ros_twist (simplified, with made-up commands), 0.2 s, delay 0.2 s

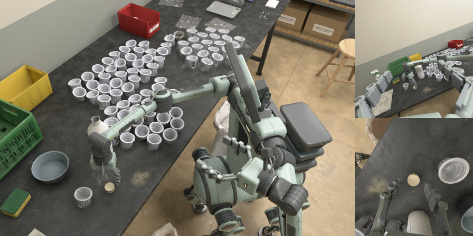R 686 47 59, 0 0 -100, 96 -28 0, 60. L 380 266 447, 57 -82 -8, -82 -56 -11, 116. Camera 633 746 1140, -20 -65 -73, -97 26 4

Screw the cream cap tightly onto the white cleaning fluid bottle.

right_twist: {linear: {x: 0.003, y: 0.002, z: -0.062}, angular: {x: 0.00, y: 0.00, z: 0.00}}
right_gripper: {position: 0.049}
left_twist: {linear: {x: 0.000, y: 0.000, z: 0.000}, angular: {x: 0.00, y: 0.00, z: 0.00}}
left_gripper: {position: 0.116}
